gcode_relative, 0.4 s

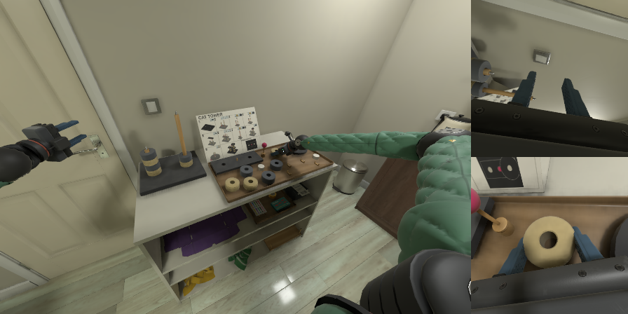R 869 -631 885, 70 26 -67, 35 -94 0, 68. L 840 294 1221, 90 -43 0, 0 0 100, 44. Base. Head -22 34. Camera 143 -35 1462, 76 -31 -57, -38 -93 0

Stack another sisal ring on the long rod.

T1 G91 G1 X-0.3 Y0.5 Z30.2 A0.1 B0.1 C0.0 S58.2
T2 G91 G1 X0.3 Y-0.1 Z-0.2
